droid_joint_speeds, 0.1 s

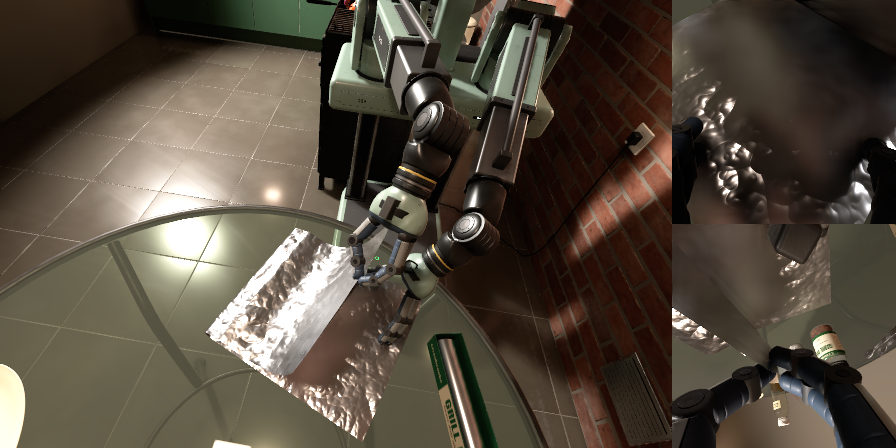R joints -9 92 100 -24 -60 -35, 705 -150 190, 58 -27 -77, 58 80 16, 0, tips 0 -15 144, 12 -4 145, -12 3 145. L joints -14 74 159 39 -52 18, 660 -109 17, 29 -58 -76, -92 -39 -5, 126, tips 0 75 146, 12 -74 147, -12 -74 147. Torso joints 568. Camera 975 -194 625, -65 -3 -76, -14 99 8

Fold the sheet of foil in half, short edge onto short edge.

[-0.12, 0.06, 0.041, -0.11, -0.10, -0.02, 1.00, 0.000, 0.000, 0.000, 0.000, 0.000, 0.000, 0.000, 0.000, 0.000, 0.00, 0.00, 0.000, 0.00, 0.00, 0.00, 0.08, 0.000, 0.016, -0.005, 0.000, 0.000, 0.000, 0.000, 0.000, 0.000, 0.000]
